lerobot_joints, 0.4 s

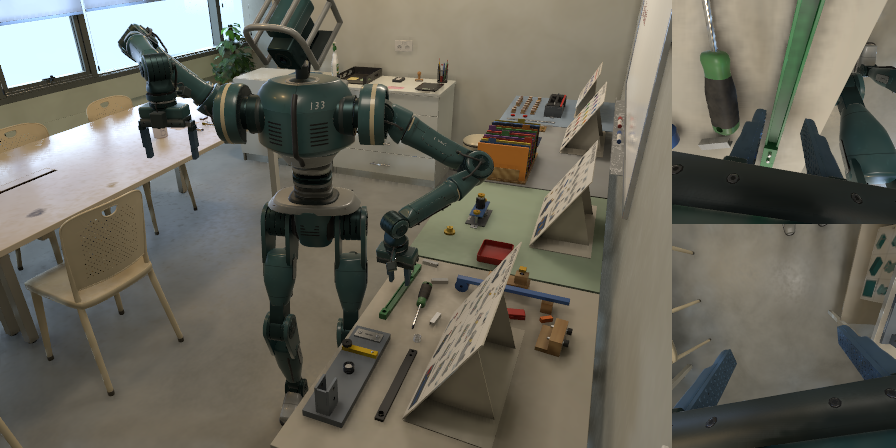R joints -20 138 37 107 -45 84 -142, 390 -253 485, 0 0 -100, 0 100 0, 110. L joints 8 66 -49 123 -126 85 33, 229 306 52, -21 7 -98, -30 -95 0, 39. Torso joints 494. Base. Camera 1547 382 925, -87 -17 -46, -18 98 -3
{"right_j1.pos": -19.6, "right_j2.pos": 138.0, "right_j3.pos": 36.6, "right_j4.pos": 106.6, "right_j5.pos": -45.1, "right_j6.pos": 84.4, "right_j7.pos": -141.8, "right_grip.pos": 100, "left_j1.pos": 8.1, "left_j2.pos": 65.6, "left_j3.pos": -48.7, "left_j4.pos": 122.5, "left_j5.pos": -126.4, "left_j6.pos": 84.8, "left_j7.pos": 32.5, "left_grip.pos": 35, "t1.pos": 493.9, "forward.pos": 0.0, "left.pos": 0.0, "turn_left.pos": 0.0}

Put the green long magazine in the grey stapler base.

{"right_j1.pos": -19.6, "right_j2.pos": 138.0, "right_j3.pos": 36.6, "right_j4.pos": 106.5, "right_j5.pos": -45.1, "right_j6.pos": 84.4, "right_j7.pos": -141.9, "right_grip.pos": 100, "left_j1.pos": 3.6, "left_j2.pos": 67.9, "left_j3.pos": -49.9, "left_j4.pos": 121.4, "left_j5.pos": -128.4, "left_j6.pos": 78.1, "left_j7.pos": 31.8, "left_grip.pos": 35, "t1.pos": 493.9, "forward.pos": 0.0, "left.pos": -0.1, "turn_left.pos": 0.0}
